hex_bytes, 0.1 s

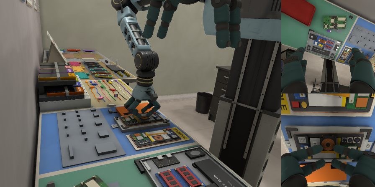R 28 334 700, 0 100 2, -90 0 -43, 21, tips 19 -19 109, 19 19 109, -19 15 107, -19 -14 107. L 73 6 321, 0 100 0, -70 0 71, 112, tips 19 66 131, 19 -66 131, -19 -66 131, -19 66 131. Base. Camera 356, 2 32 95, 100 -7 0

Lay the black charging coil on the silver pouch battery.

8017F581A800800800F06800800800800800800800800800800800800800800800800800800000800800800800800800800800800800800800800800800
